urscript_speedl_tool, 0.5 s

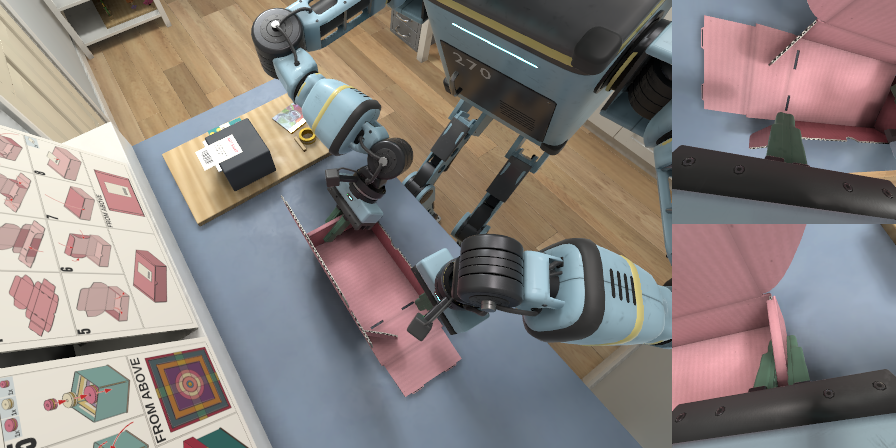R -57 663 329, -60 72 -36, -50 1 87, 9. L 114 603 163, -20 97 9, -46 -18 87, 0. Camera 687, -5 88 47, 100 6 0

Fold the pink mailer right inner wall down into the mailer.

speedl(in_tool([0.061, 0.104, 0.066, 0.01, 0.00, -0.01]), a=5) # right
rq_move(255) # right
speedl(in_tool([-0.035, 0.108, 0.002, -0.47, -0.26, -0.10]), a=5) # left
rq_move(254) # left
